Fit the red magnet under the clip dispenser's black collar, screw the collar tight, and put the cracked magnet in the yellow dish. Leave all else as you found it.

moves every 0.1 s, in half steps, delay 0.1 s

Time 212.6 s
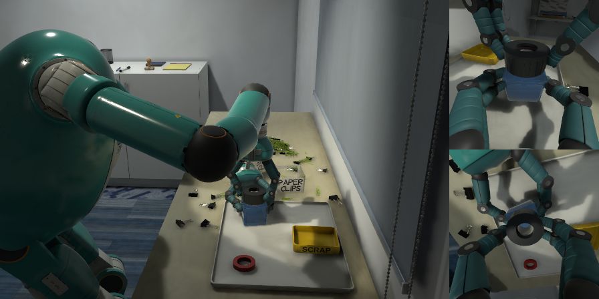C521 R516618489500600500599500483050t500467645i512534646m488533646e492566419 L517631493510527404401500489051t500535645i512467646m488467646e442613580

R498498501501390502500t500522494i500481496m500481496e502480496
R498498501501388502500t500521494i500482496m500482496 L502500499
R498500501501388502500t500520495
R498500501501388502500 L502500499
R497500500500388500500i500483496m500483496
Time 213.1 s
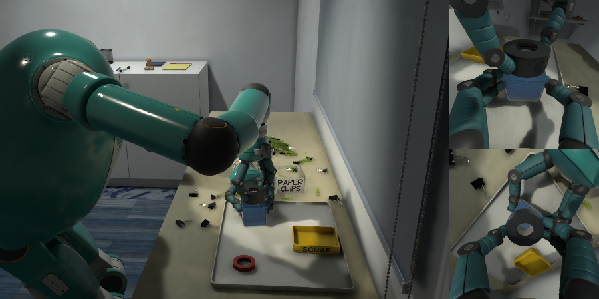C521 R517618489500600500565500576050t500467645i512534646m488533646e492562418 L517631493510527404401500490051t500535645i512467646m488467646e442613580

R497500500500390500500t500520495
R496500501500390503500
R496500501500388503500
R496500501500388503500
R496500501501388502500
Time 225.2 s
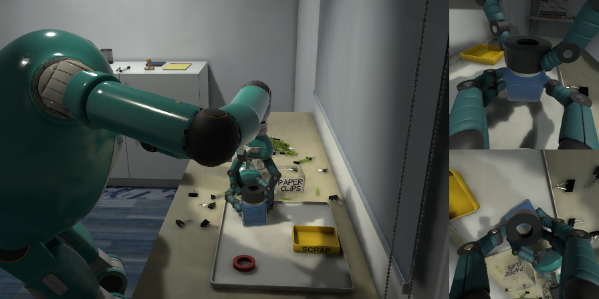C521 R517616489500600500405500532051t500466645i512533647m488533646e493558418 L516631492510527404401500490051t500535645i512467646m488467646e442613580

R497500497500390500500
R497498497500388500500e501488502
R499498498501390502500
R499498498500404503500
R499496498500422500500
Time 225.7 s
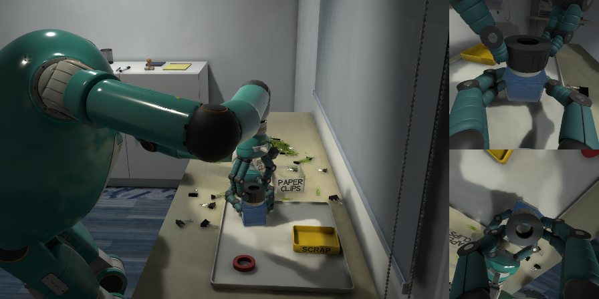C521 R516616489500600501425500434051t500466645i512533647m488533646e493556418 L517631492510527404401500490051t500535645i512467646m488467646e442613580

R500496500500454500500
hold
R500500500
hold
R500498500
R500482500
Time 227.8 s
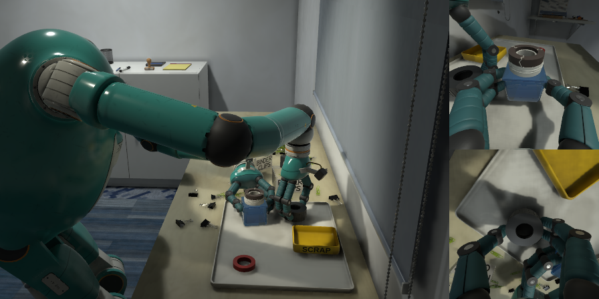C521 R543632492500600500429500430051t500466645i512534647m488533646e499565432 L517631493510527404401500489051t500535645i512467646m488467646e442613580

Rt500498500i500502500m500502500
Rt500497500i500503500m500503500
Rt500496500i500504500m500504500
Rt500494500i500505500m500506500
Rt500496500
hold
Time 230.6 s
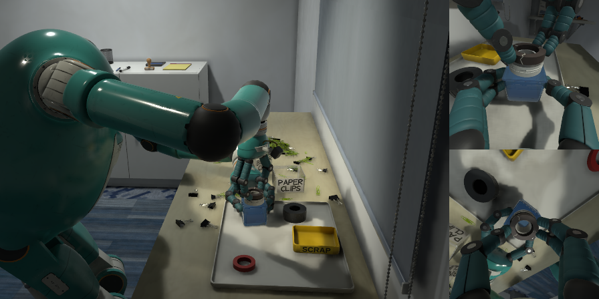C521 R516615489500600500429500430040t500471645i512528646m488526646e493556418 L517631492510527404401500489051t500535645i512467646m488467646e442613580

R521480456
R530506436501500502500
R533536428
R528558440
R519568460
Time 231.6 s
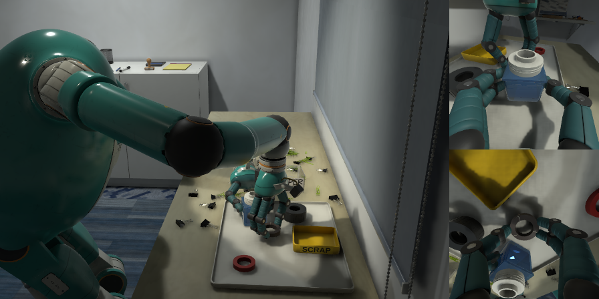C521 R525632471500600500429500429040t500471645i512528646m488526646e486559409 L517631492510527404401500489051t500535645i512467646m488467646e442613580

Rt500499500i500501500m500501500
Rt500498500i500501500m500501500
Rt500497500i500503500m500503500
Rt500496500i500504500m500504500
Rt500493500i500508500m500507500
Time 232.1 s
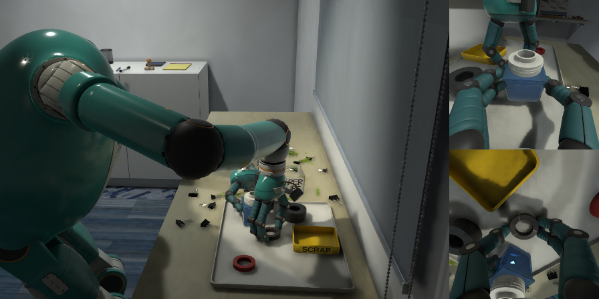C521 R525634471500600500429500429045t500468645i512530646m488529646e486560410 L517631493510527404401500489051t500535645i512467646m488467646e442613580

Ri500508500m500507500
hold
Ri500502500
R500492500
R500474500i500499500
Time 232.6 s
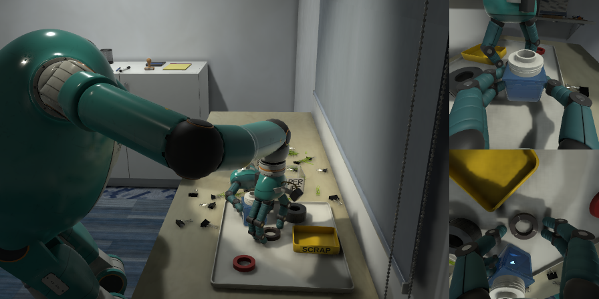C521 R525634471500600500429500430058t500462645i512538646m488536646e486560410 L517631492510527404401500489051t500535645i512467646m488467646e442613580

R495462494
R485460479
R470470458500502500500
R452486436500504500500e449448449
R441502427500504500500
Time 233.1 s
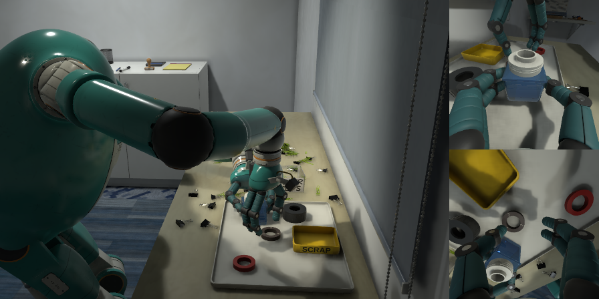C521 R520625464500600500428500430058t500462645i512537646m488536646e482554404 L517631493510527404401500489051t500535645i512467646m488467646e442613580

R446512433500504500500
R459516448 Lt500464487
R474516467500502503500
R486510480
hold
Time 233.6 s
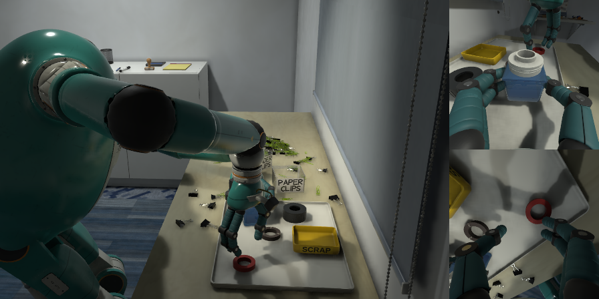C521 R510628450500600500427500432058t500462645i512537646m488536646e470543394 L517631492510527404401500489051t500535645i512467646m488467646e442613580

R499502498
hold
hold
R497496481500504500500
R496492464500508500500
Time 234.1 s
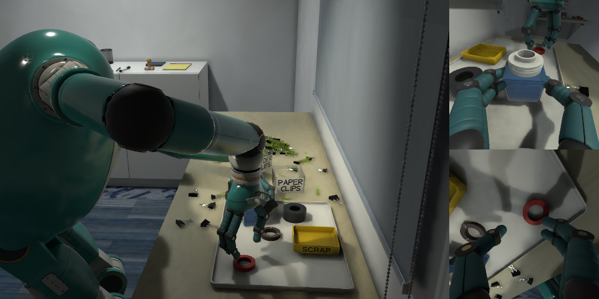C521 R509629449500600500426500432058t500462645i512537646m488536646e469542394 L517631492510527404401500489051t500535645i512467646m488467646e442613580

R495498463500508500500
R494506471
R497506484500502500500
R500502494
hold
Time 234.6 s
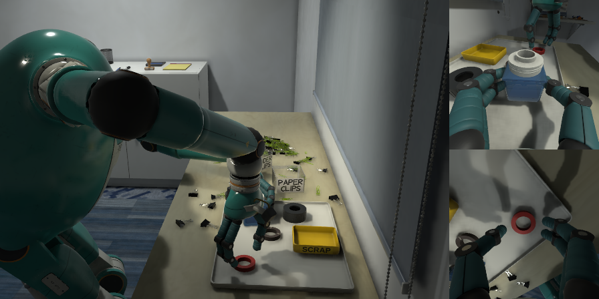C521 R508629442500600500423500436058t500462645i512537646m488536646e464537392 L517631492510527404401500489051t500535645i512467646m488467646e442613580

hold
R500512500
R501522502
R500524503
R501520502t500504500i500496500m500496500
R500512500t500512500i500488500m500488500
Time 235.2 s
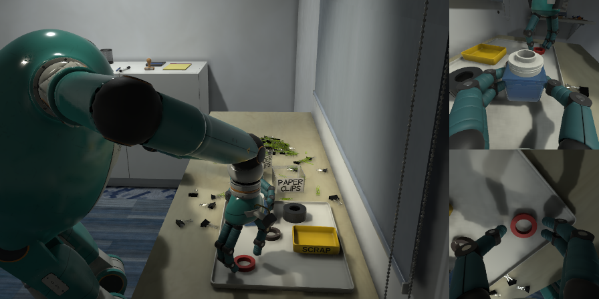C521 R508633442500600500423500436058t500462645i512537646m488536646e466540392 L517631492510527404401500489051t500535645i512467646m488467646e442613580

R500506500i500488500
Rt500501500i500499500m500499500
Rt500504499i500498499m500498499
Rt500508498i500496499m500494499
Rt500511498i500494499m500492499
hold
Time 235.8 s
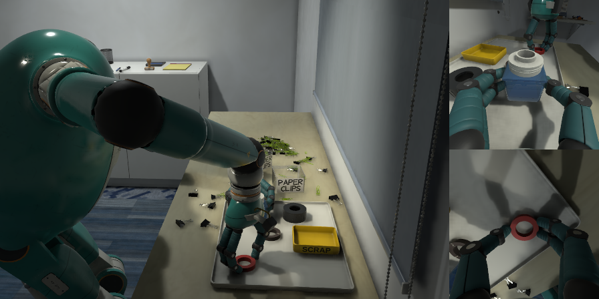C521 R509634442500600500423500436041t500470645i512528646m488528646e466541392 L517631493510527404401500489051t500535645i512467646m488467646e442613580

Rt500511498i500493499m500491498
R498502501
R501490510
R503476526
R513458552
R516448575500498500500
R518444587
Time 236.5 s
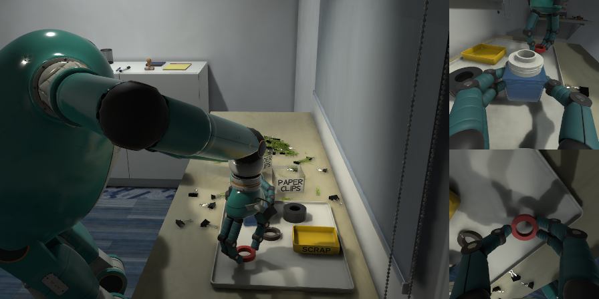C521 R509629448500600500423500436040t500471645i512528646m488528646e468542393 L517631492510527404401500489051t500535645i512467646m488467646e442613580

R519444591
R520448593e562526549
R520452593500498500500
R518460590
R516472581500498500500
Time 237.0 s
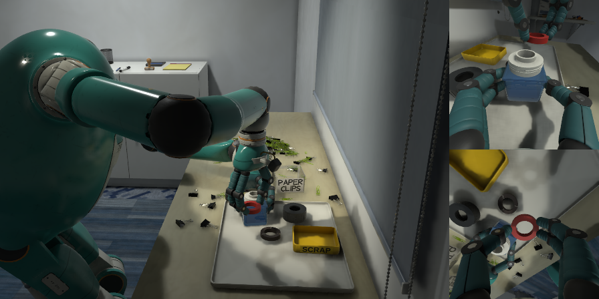C521 R514614473500600500424500435040t500471645i512527646m488528646e483549405 L517631492510527404401500489051t500535645i512467646m488467646e442613579

R513488565
R510504549
R505516527
R502518509
R500512500
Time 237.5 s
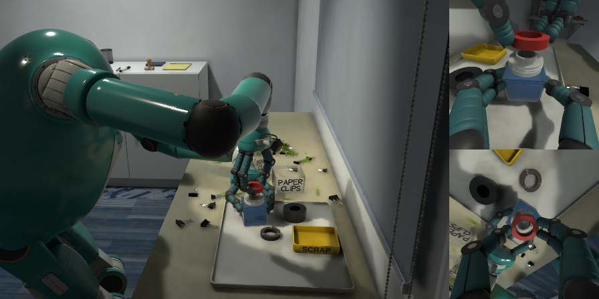C521 R517612489500600500425500434040t500471645i512527646m488528646e493555418 L517631493510527404401500489051t500535645i512467646m488467646e442613580

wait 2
R500500500
hold
R501502502
R503506503
R501508502
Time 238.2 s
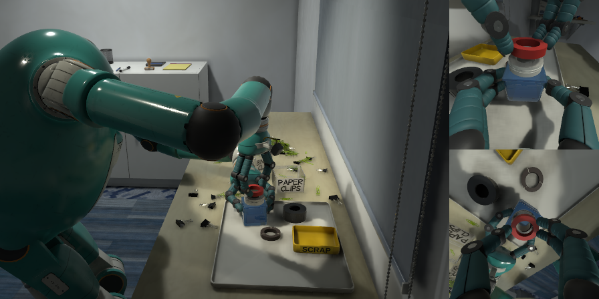C521 R517614489500600500425500434040t500471645i512527646m488528646e493556418 L517631492510527404401500489051t500535645i512467646m488467646e442613580

R500510500
R500510500
R500510500
hold
R500502500
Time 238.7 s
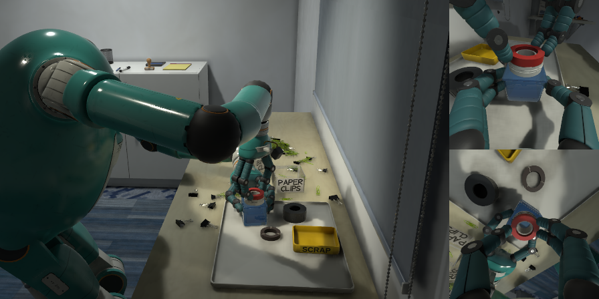C521 R517617489500600500425500434040t500471645i512527646m488528646e493557419 L517631492510527404401500489051t500535645i512467646m488467646e442613580

R500500500
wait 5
Rt500506499i500496499m500495499
R500500500500498500500t500501500i500499500m500499500
Rt500499500i500501500m500501500
R500500500500500500500t500498500i500503500m500503500
Rt500497500i500504500m500504500
R500498500t500493500i500507500m500507500
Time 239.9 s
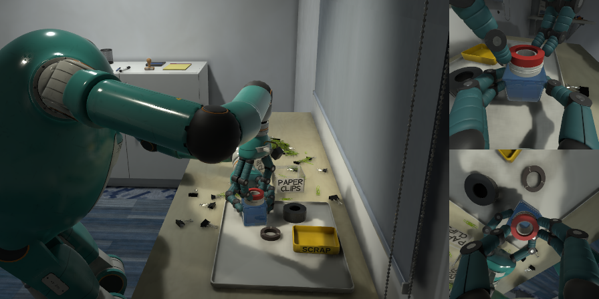C521 R517616489500600500425500434044t500469646i512530646m488530646e493557419 L517631492510527404401500489051t500535645i512467646m488467646e442613580

R500484500t500489500i500511500m500510500
R503466500t500497500i500503500m500503500
R517456501t500494500i500506500m500506500
R534458503500498500500
R558480506500496500500i500504500
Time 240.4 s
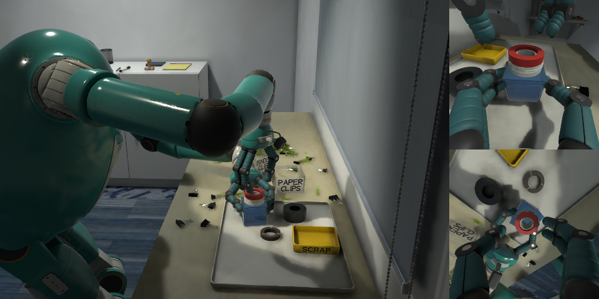C521 R521608489500600500425500434064t500459646i512540647m488540647e494554420 L517631492510527404401500489051t500535645i512467646m488467646e442613580

R576508507
R580536506499496498500
R575554505499496498500i500501500
R556560505
R538558502
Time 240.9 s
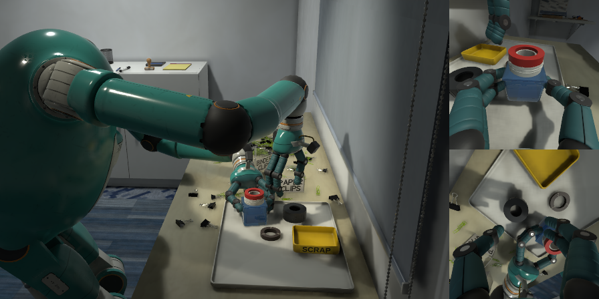C521 R539616491499600500427499432067t500457646i512542647m488541647e498558428 L517631492510527404401500489051t500535645i512467646m488467646e442613580

R521546500500498497500
R508530501
R503514500
R500506500500500500500
hold
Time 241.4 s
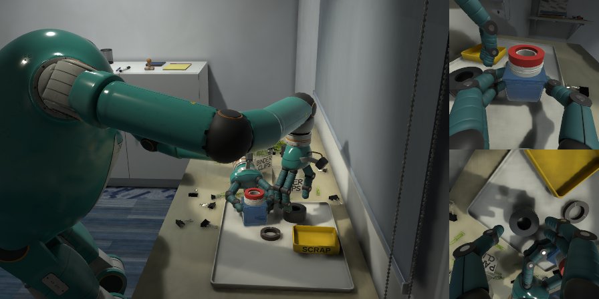C521 R543624491500600500428500431068t500457646i512542647m488541647e499563432 L517631492510527404401500489051t500535645i512467646m488467646e442613580

hold
R500518500
R502534499t500504500i500496500m500496500
R500536500t500507500i500494500m500494500
R500526500t500509499i500493500m500493500
R500516500t500502500i500497500m500497500
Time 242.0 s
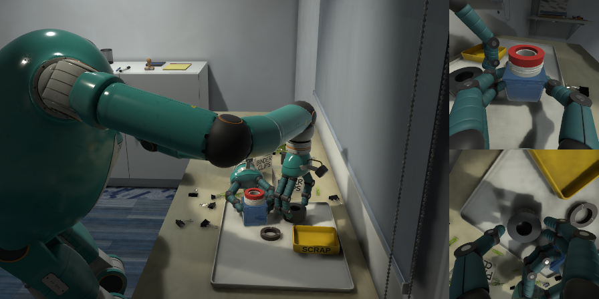C521 R543630491500600500428500431061t500460646i512539647m488539647e499565432 L517631492510527404401500489051t500535645i512467646m488467646e442613580

Rt500505500i500495500m500495500
Rt500507499i500495499m500495499
Rt500521495i500484497m500484497
Rt500532489i500475494m500475494
Rm500475494
R500496500500498500500t500528491i500477495m500477495
R499482498t500526492i500480495m500479495
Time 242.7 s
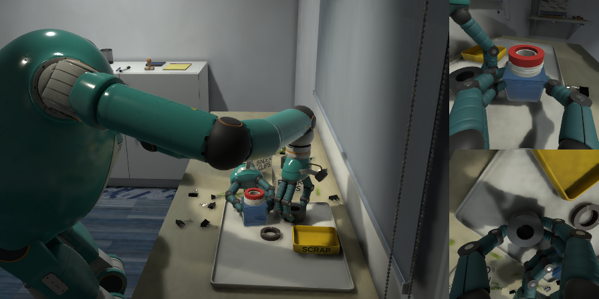C521 R543632491500600500428500431050t500467645i512534646m488534646e498566432 L517631492510527404401500489051t500535645i512467646m488467646e442613580

R497462500500498500500t500524493i500481496m500480496
R489438499500494500500t500522494i500482496m500481496
R475420498500490500500i500483496m500482496e499456477
R453418497500484500500t500521495e493454470
R434432496500480500500i500484497m500483497e487464466
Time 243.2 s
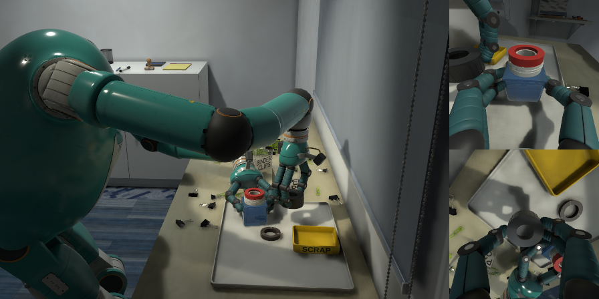C521 R540619491501600500431500427050t500467645i512534646m488534646e499560429 L517631492510527404401500489051t500535645i512467646m488467646e442613580

R424454496501480502500e483474464
R422476495500480503500
R432494494500482503500
R448508497500484503500t500520495
R470514499501488502500i500485497m500484497
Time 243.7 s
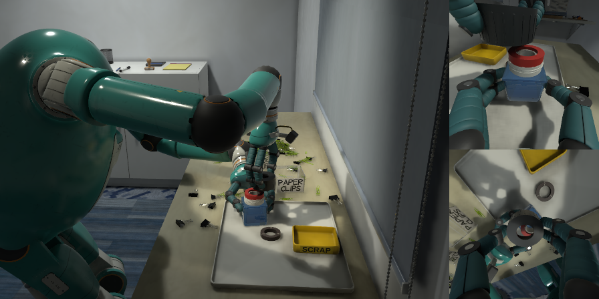C521 R521609490501600500446500416051t500467645i512534646m488534647e494554420 L517631493510527404401500489051t500535645i512467646m488467646e442613579

R487516500500492500500
R496510501
R498504501t500519495
hold
hold
hold
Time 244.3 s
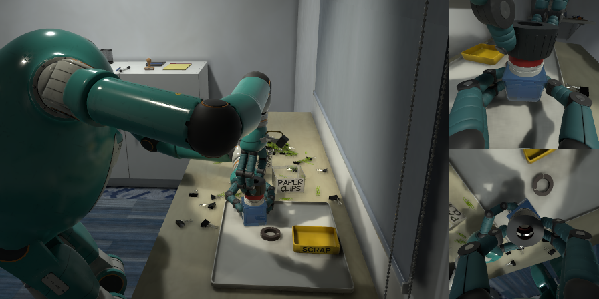C521 R517611489500600500451500413051t500466645i512534646m488534647e493555419 L517631492510527404401500489051t500535645i512467646m488467646e442613579

R502502499
R502506499
R500510500
R500512500
R500510500
R500510500
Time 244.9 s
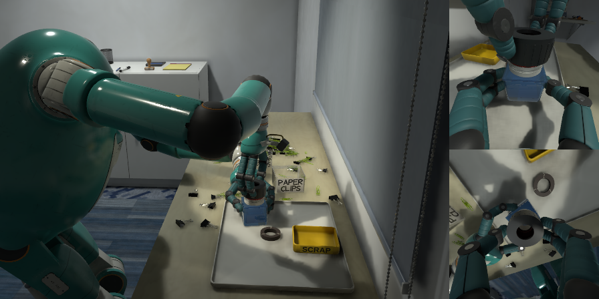C521 R517614489500600500451500413051t500466645i512534646m488534647e493556419 L517631492510527404401500489051t500535645i512467646m488467646e442613579

R500510500
R500508500
R500508500
R500508500
hold
